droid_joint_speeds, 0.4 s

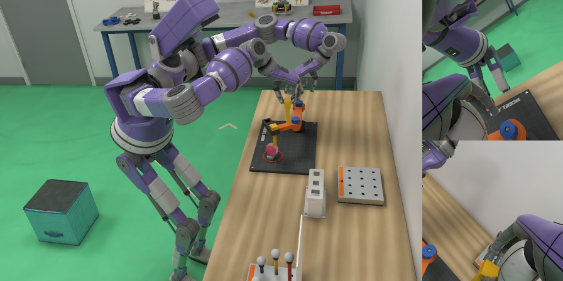R joints 135 27 -84 101 -100 73 -131, 526 31 304, 2 2 -100, 86 50 3, 19, tips 15 30 124, 23 63 125, 6 63 125, -10 43 56. L joints 135 42 -112 62 130 -115 -137, 495 298 206, 0 0 -100, 93 37 0, 44, tips 15 -17 124, 24 -77 125, 6 -77 125, -10 -40 66. Torso joints 408. Base. Camera 957 -1116 970, -46 70 -55, 87 48 -12

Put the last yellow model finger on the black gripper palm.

[0.02, -0.17, 0.03, 0.49, -0.02, -0.08, 0.30, 0.96, 0.000, 0.000, 0.000, 0.000, 0.000, 0.000, 0.000, 0.000, 0.000, 0.000, 0.000, 0.000, -0.01, 0.00, 0.00, 0.00, 0.00, 0.00, 0.00, 0.54, 0.000, 0.000, 0.000, 0.000, 0.000, 0.000, 0.000, 0.000, 0.000, 0.000, 0.000, 0.000, 0.002, 0.000, 0.000, 0.000]
